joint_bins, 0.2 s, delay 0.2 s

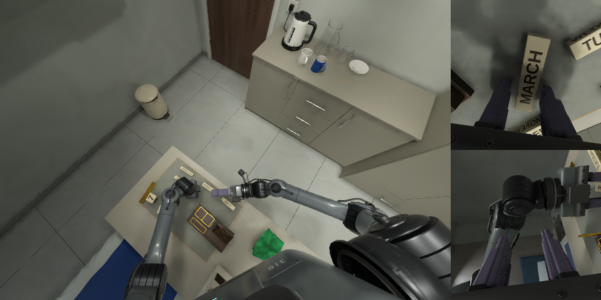R joints -11 34 -39 95 -25 26 -89, 306 -12 234, 34 94 -7, 6 -10 -99, 42. L joints 10 6 -29 63 -36 -64 -47, 384 87 28, -3 -8 -100, 95 -32 -1, 40. Torso joints 661. Base. Camera 211 -23 988, 33 -15 -93, -41 -91 0

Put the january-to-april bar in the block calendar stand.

128 128 128 128 128 128 128 113 128 128 128 128 128 128 128 36 128 128 128 128
